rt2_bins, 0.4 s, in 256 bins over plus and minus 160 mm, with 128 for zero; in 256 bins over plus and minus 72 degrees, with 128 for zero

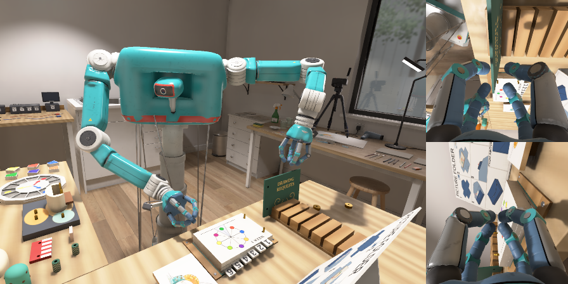R 500 41 65, 87 50 -6, -34 51 -79, 10, tips 0 -12 120, 11 0 120, 0 12 120, -12 0 120. L 395 395 196, 5 -22 -97, 35 92 -19, 30, tips 0 22 123, 21 0 123, 0 -22 123, -21 0 123. Base. Camera 1086 -28 477, -94 20 -29, 19 98 5

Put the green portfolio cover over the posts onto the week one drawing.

0 127 135 155 91 78 135 198 128 123 129 134 128 130 128 133 129 123 128 129 112 143 108 139 119 128 194 128 128 128 128 128 128 128 128 128 128 128 128 128 128 128
